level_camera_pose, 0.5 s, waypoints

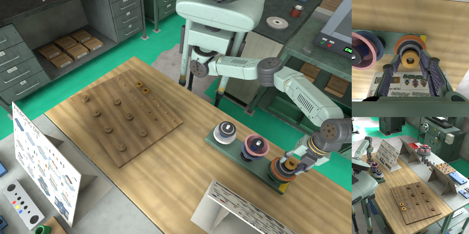R 468 669 261, 0 100 0, 81 0 -58, 48. Base. Camera 835, 4 82 57, 100 -5 0
R617667315500600500581500442048 B500500500

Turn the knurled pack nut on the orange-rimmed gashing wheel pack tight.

R617667315500600500585500448027
